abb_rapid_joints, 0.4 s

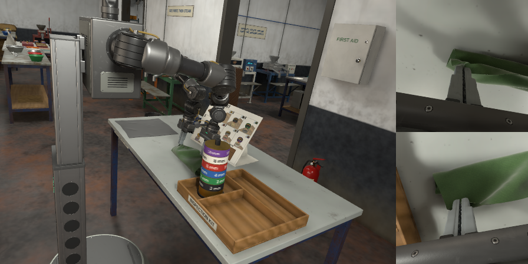R joints 80 2 -120 67 -64 16 -26, 491 -89 88, -26 -1 -97, -6 100 0, 2. L joints 76 10 -115 76 -65 6 -19, 462 117 66, -25 -1 -97, 6 -100 0, 2. Torso joints 885. Base. Camera -175 -1183 654, 47 82 -34, 88 -45 12
T_ROB_R: MoveAbsJ [80.0,2.1,-120.5,67.3,-64.1,15.5,-26.1], vmax, fine, tool0;
T_ROB_R: g_MoveTo 1.7;
T_ROB_L: MoveAbsJ [75.8,9.6,-115.4,75.8,-64.6,6.5,-19.3], vmax, fine, tool0;
T_ROB_L: g_MoveTo 1.8;
Set_torso [885.2];
Set_base [0.0,0.0,0.0];

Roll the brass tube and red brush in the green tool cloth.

T_ROB_R: MoveAbsJ [78.5,0.1,-122.5,61.1,-63.0,17.4,-29.6], vmax, fine, tool0;
T_ROB_R: g_MoveTo 2.3;
T_ROB_L: MoveAbsJ [75.3,8.1,-116.3,70.7,-64.2,8.5,-22.2], vmax, fine, tool0;
T_ROB_L: g_MoveTo 2.2;
